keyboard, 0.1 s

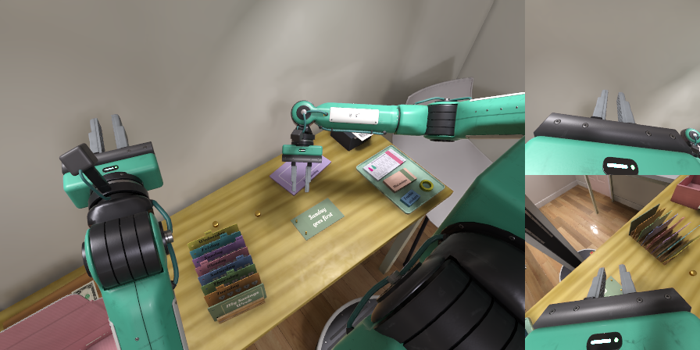R 60 776 538, -8 64 -76, -100 -1 9, 26. L -252 328 351, -37 -3 93, 92 12 37, 18. Base. Camera 983, -5 80 60, 100 6 0

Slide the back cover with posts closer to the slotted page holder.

L> d8 f5 w8 i3 e2 j1
